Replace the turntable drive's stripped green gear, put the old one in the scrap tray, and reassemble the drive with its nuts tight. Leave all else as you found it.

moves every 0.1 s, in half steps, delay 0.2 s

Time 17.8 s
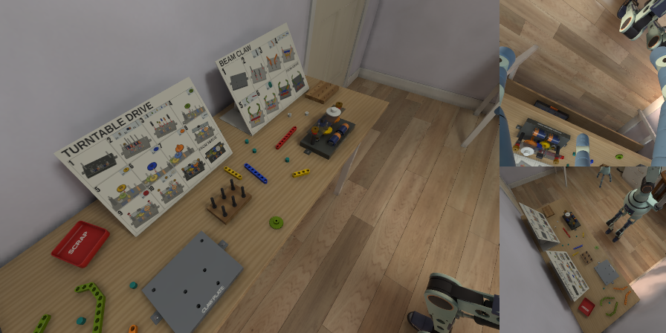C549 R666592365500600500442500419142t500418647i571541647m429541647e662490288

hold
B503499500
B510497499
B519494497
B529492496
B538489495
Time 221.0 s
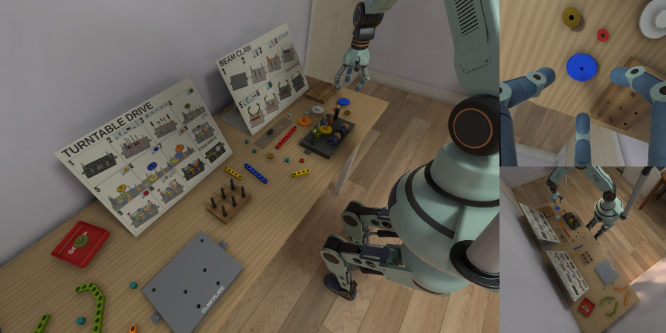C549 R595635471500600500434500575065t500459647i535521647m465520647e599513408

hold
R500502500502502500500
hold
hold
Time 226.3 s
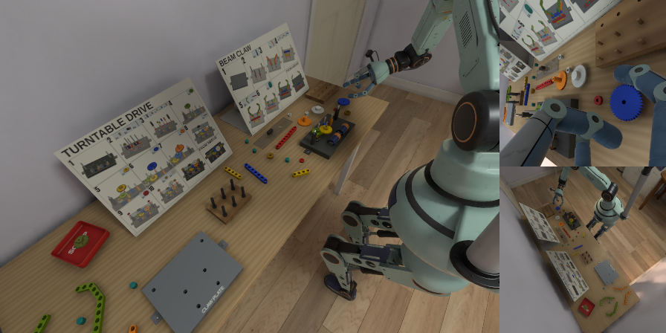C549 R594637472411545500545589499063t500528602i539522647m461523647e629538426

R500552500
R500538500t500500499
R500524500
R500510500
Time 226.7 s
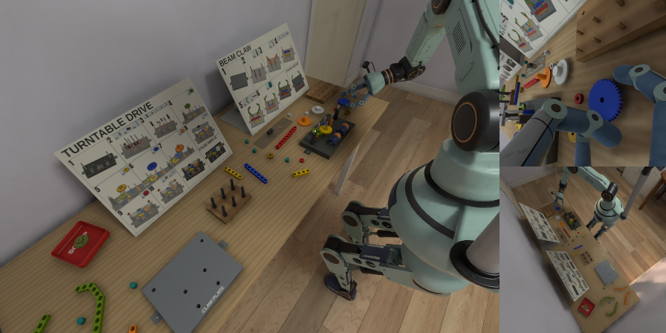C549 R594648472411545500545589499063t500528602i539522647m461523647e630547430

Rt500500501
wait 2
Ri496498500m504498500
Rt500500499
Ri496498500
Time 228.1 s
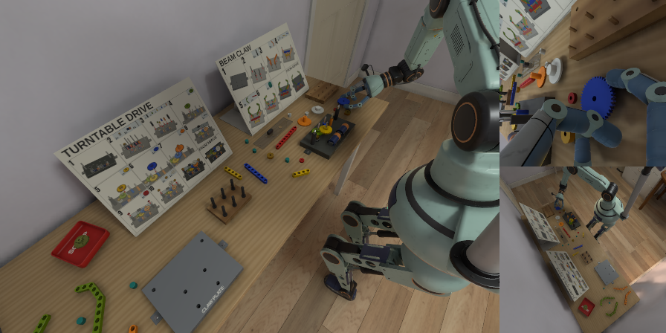C549 R594649472411545500545589499051t500528602i531517647m468518647e631547430

Rt500500501i496499500
Ri496500499
R500490500m504499499
R500478500
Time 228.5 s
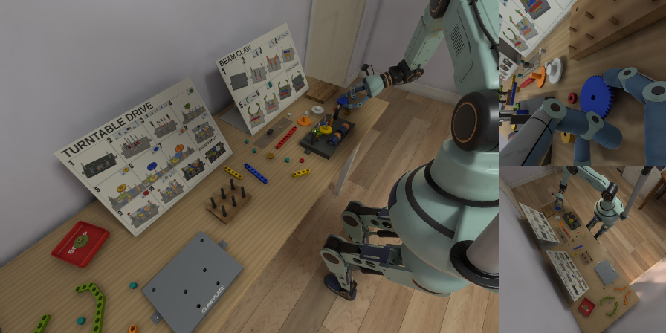C549 R594649472411545500545589499050t500528602i530516648m468517648e631547430

R500468498
R500462500
R500460500
R500460500
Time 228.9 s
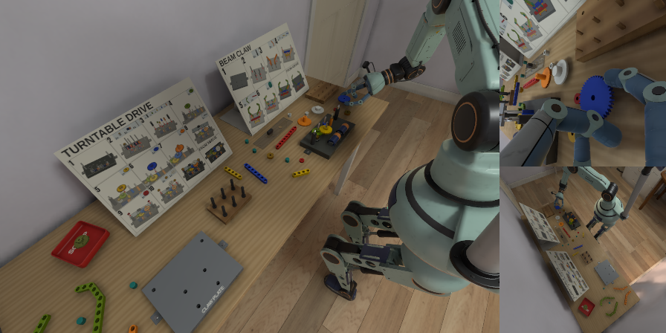C549 R594644472411545501545589499050t500529603i530516647m468517647e630542428

R500460500
R500462500
R500470500
R500482500504496501500
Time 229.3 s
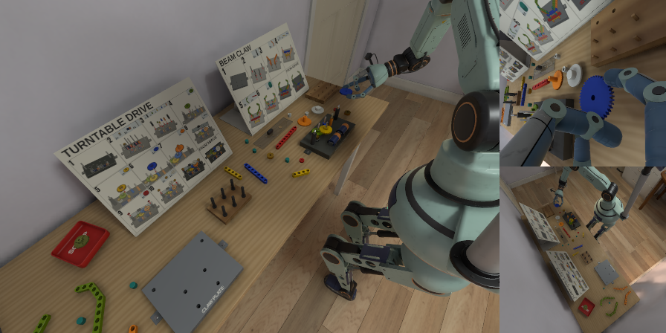C549 R594635472411545501545589500050t500528603i530516647m468517647e629536425

R502492501527486500500
R506500501551474500500
R508506498566466500500
R508506500568466500500
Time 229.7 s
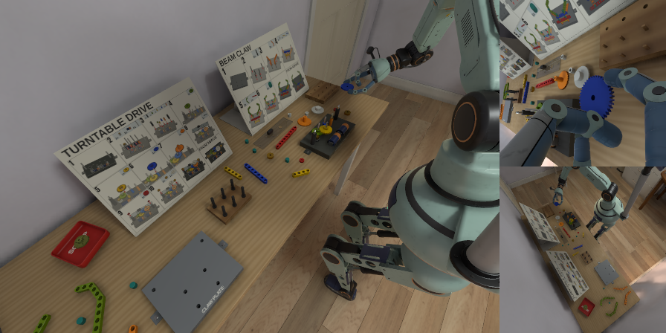C549 R595632472411545500544587522050t500529603i530516647m468517647e629534424

R506506501568466500500
R506506501570466499500
R506504499567466498500
R506504499565466498500
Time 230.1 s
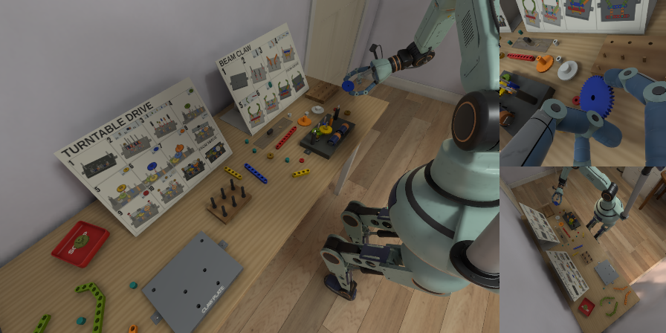C549 R596633472411545501532562572050t500528603i530516647m468517647e630535425

R506506501566466500500
R508506500568466500500
R508506500570464499500
R508504498570464499500
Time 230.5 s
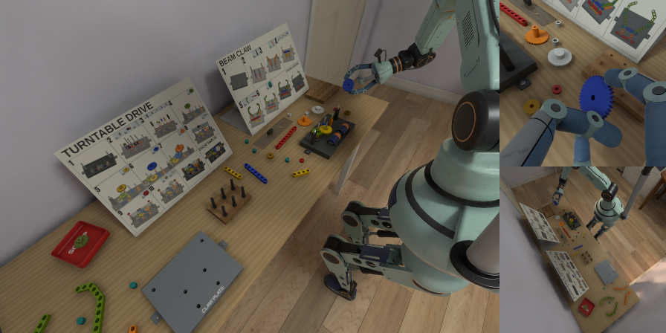C549 R598634472411545500513524596050t500529603i530516647m468517647e631536425

R506504501568466500500
R506504501567466498500
R508506500569466497500
R508506498568466500500
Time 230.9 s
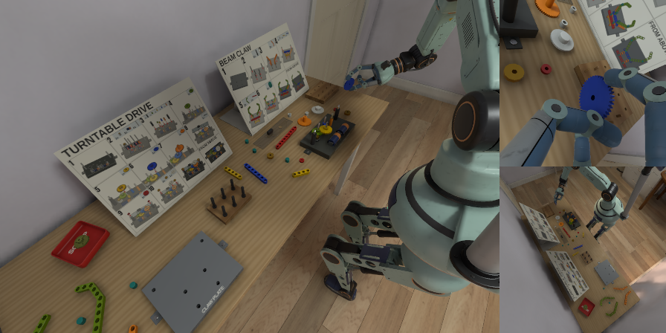C549 R599635472411545500487473595050t500528603i530516647m468517647e632537425

R506504499568466500500
R506504501568464500500
R506506501567466498500
R506506501567466498500
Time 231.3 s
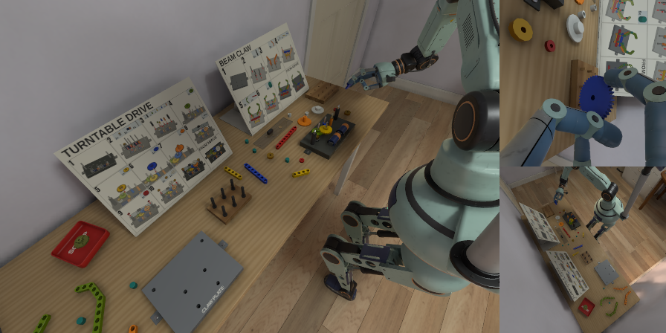C549 R601637472411545500463427557050t500529603i530516647m468517647e634538426

R506504499565466498500
R506506499560470500500
R504512501537482499500
R502522501
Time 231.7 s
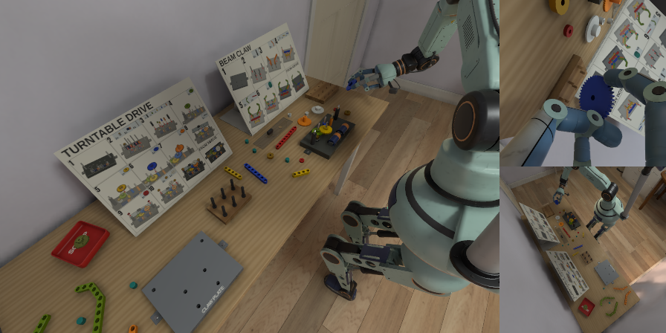C549 R602638471411546500455412512050t500529603i530516647m468517647e634539426

R500532500
R500540498
R500544500
R500542500500500500500
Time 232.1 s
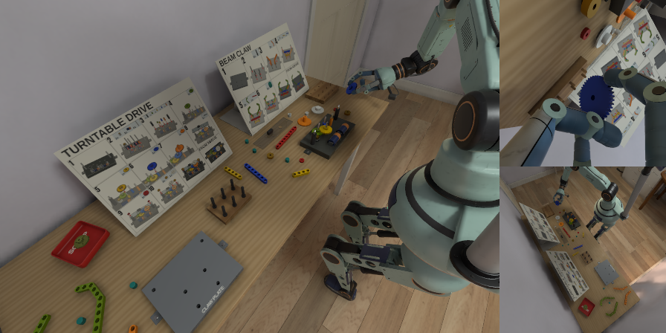C549 R603643471411546500454411500050t500528603i530516647m468517647e635544428

R500530500
R500518500
R500508500
hold
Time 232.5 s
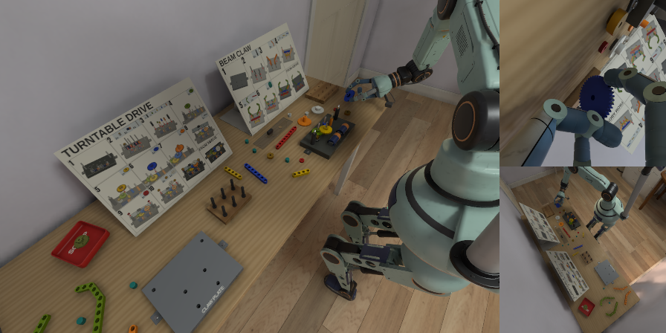C549 R603651471411545500455411500050t500529603i530516647m468517647e636550430

hold
hold
R500504500
R500508500
R500508500
